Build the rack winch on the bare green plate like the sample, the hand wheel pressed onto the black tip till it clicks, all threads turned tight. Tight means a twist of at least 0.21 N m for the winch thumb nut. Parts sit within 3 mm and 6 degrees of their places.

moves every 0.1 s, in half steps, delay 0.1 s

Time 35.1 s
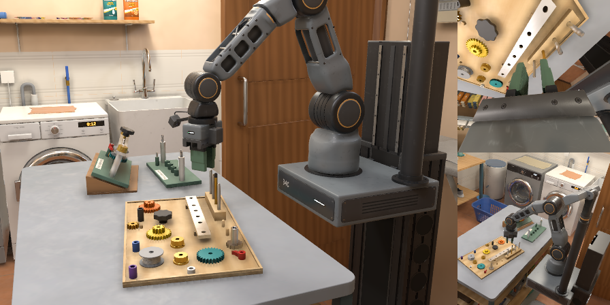C515 R489583516500600500558500582025e547482550

R535504397497524500500
R534504395499524498500
R534506395500524500500
R536508394500522500500
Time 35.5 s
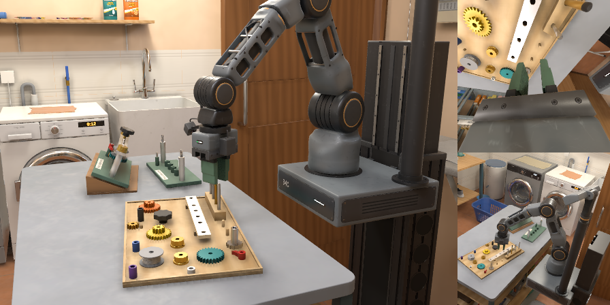C515 R497584494500600500572500570025e547484541

R535514397497522500500
R534522398497524500500
R533534401500522500500
R531550407500520500500
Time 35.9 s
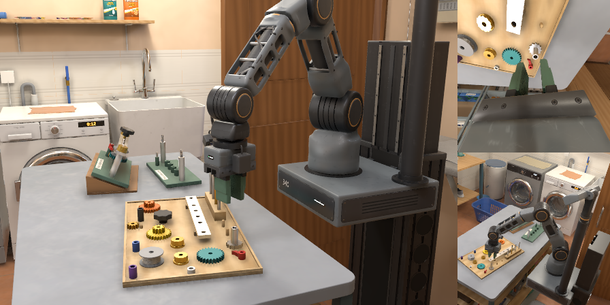C515 R504589474500600500581500558025e546490528

R524562428497516500500
R514570455497510500500
R506562478
R501542492500502500500
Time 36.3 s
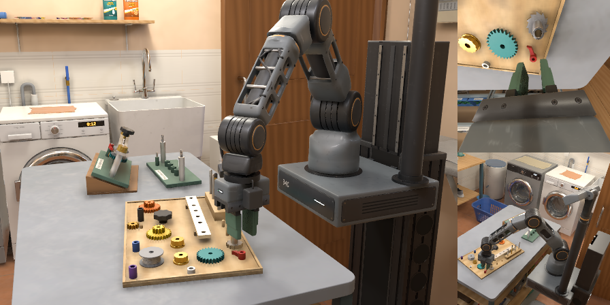C515 R508604463500600500586500551025e543499518

R499522498
hold
hold
hold
R500512500
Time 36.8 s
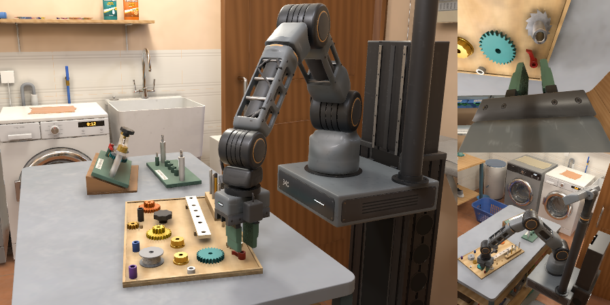C515 R508605463500600500586500551025e542500516

R500522500500502500500
R500522500
R500516500
hold
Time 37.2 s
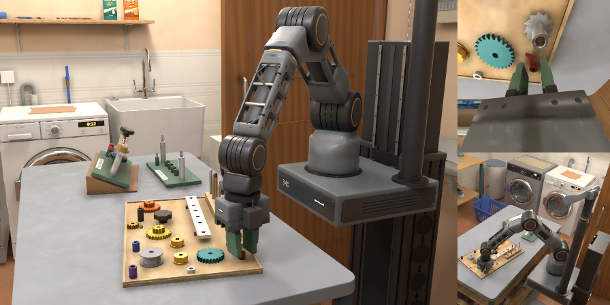C515 R508609463500600500587500550025e541502515

hold
R498500501500500500475
hold
hold
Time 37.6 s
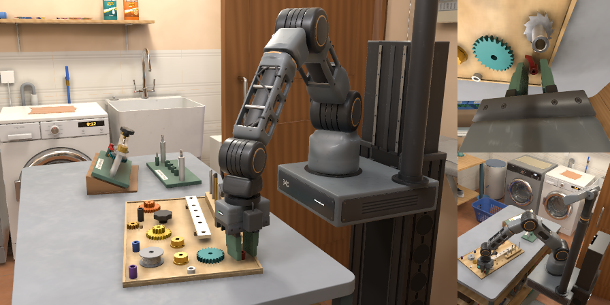C515 R508610463500600500587500550025e541503515

hold
hold
hold
R500496500
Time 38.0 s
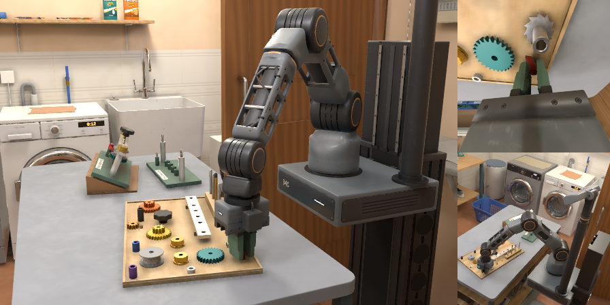C515 R508610463500600500587500550014e541503515

R500474500
R498448507500498500500
R490428527500486500500
R480424547500476500500
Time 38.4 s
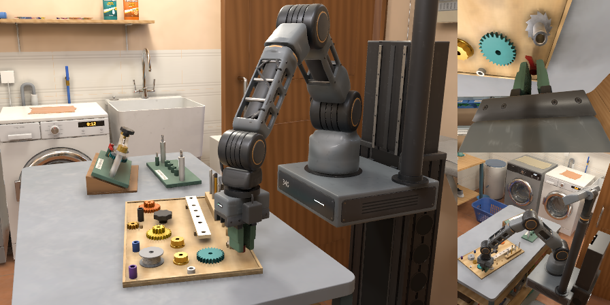C515 R507600466500600500584500554014e543497520

R474436562500468500500
R472458570500464500500
R469472573500462500500
R469480573502462499500
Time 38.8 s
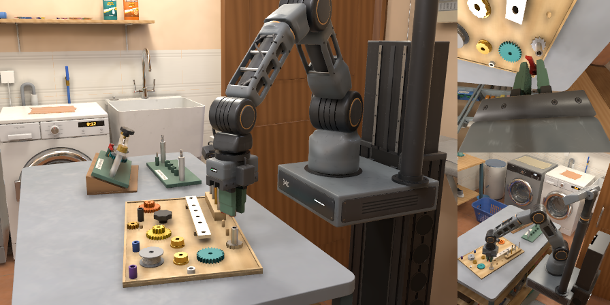C515 R501589480500600499567501574014e545489532

R471486571502464499500
R472490573501464502500
R472492573501462502500
R471494571500462500500
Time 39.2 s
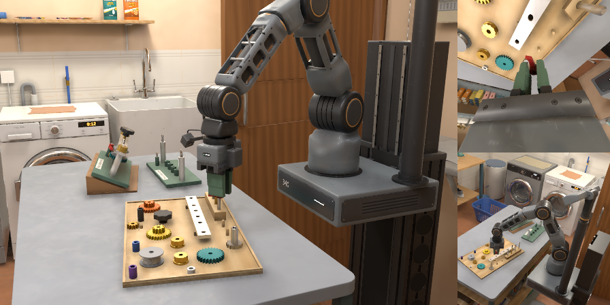C515 R495587496500600499544501590014e545485540

R471496571500462500500
R471494571501462502500
R471496571503464500500
R471496571502464499500
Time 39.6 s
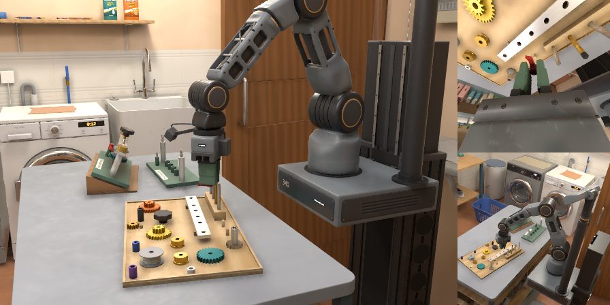C515 R488586512500600499517501599014e544484546

R470496574500462500500
R472496573500462500500
R472496570501462502500
R470496570501462502500
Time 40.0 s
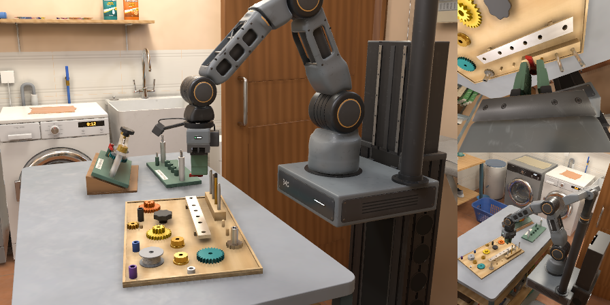C515 R481585528500600499488501599014e543483552

R471496571501464502500
R470496574502464499500
R471496571502462499500
R472496570500462500500
